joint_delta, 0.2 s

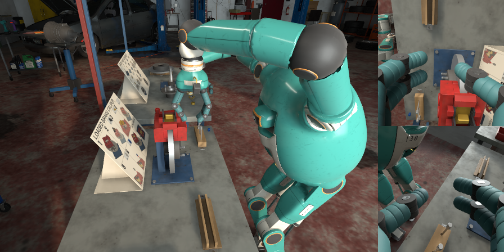R joints 33 101 -18 105 164 -85 -26, 339 -271 271, -32 86 -39, 86 44 27, 27, tips 0 -23 146, 12 22 146, -12 22 146. L joints 154 69 -110 101 -53 86 54, 460 169 363, 1 0 -100, 100 1 1, 30, tips 0 24 145, 12 -23 147, -12 -23 147. Torso joints 418. Base. Camera 525 795 686, -8 -87 -49, -100 9 -1

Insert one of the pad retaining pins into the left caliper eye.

R445481557499495505516501t500500500i500500500m500500500 L500500500500500500500501t500500500i500500500m500500500 B500500500
